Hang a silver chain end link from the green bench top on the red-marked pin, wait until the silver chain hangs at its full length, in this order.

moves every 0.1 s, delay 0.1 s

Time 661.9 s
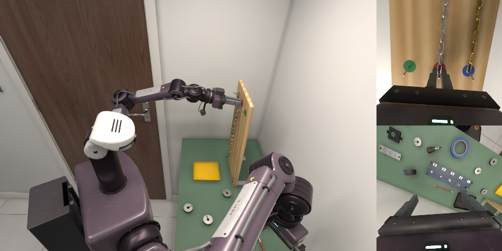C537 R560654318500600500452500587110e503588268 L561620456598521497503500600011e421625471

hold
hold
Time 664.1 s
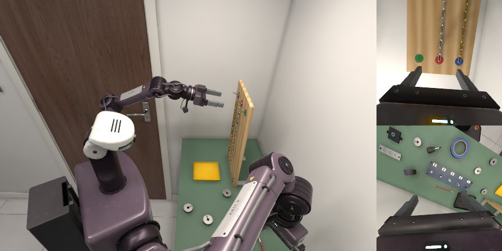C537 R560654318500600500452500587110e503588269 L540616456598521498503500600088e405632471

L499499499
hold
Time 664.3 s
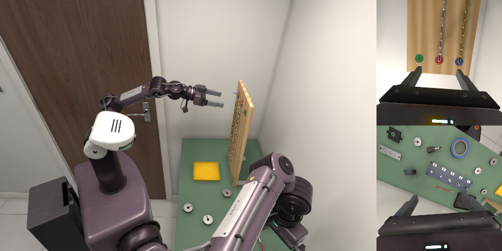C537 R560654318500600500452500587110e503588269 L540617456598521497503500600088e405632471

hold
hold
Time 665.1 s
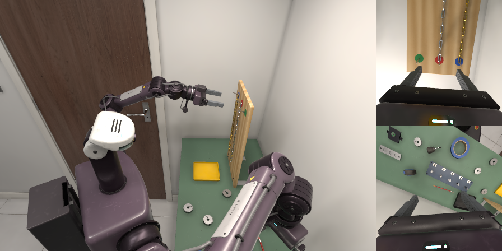C537 R560654318500600500452500587110e503588269 L540616456598521498503500600088e405632471

hold
hold
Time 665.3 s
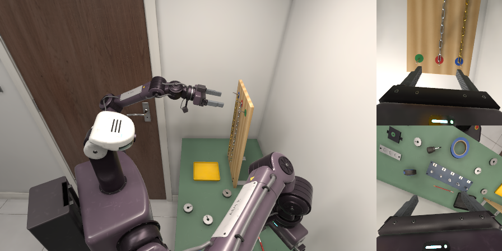C537 R560654318500600500452500587110e503588269 L540616456598521498503500600088e405632471

hold
hold
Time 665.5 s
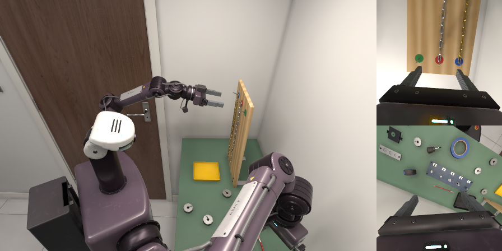C537 R560654318500600500452500587110e503588269 L540616456598521497503500600088e405632471

hold
hold
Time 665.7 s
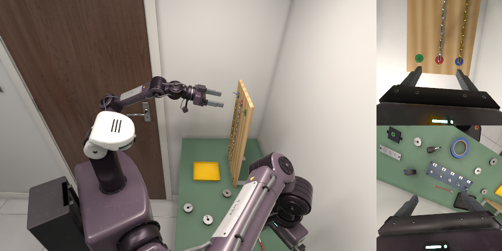C537 R560654318500600500452500587110e503588269 L540616456598521497503500600088e405632471

hold
hold
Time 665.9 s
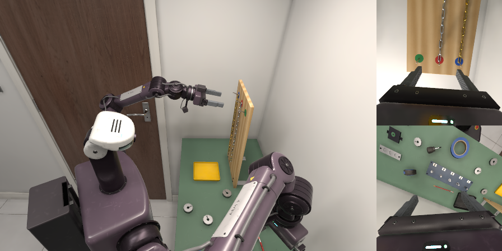C537 R560654318500600500452500587110e503588269 L540616456598521497503500600088e405632471

hold
hold
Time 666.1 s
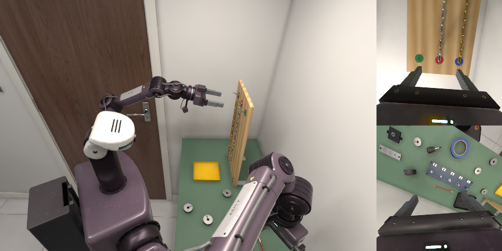C537 R560654318500600500452500587110e503588269 L540616456598521497503500600088e405632471

hold
hold
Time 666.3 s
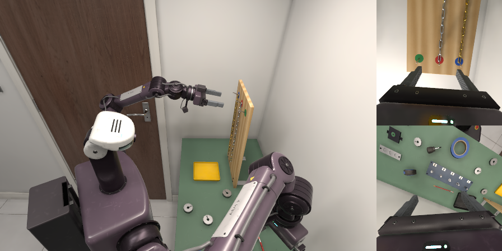C537 R560654318500600500452500587110e503588269 L540616456598521497503500600088e405632471

hold
hold
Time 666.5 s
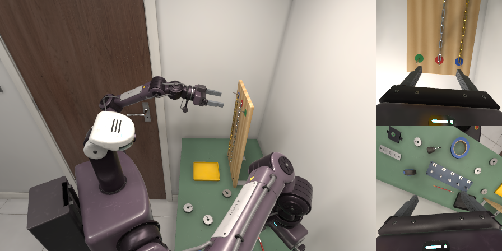C537 R560654318500600500452500587110e503588269 L540616456598521497503500600088e405632471

done
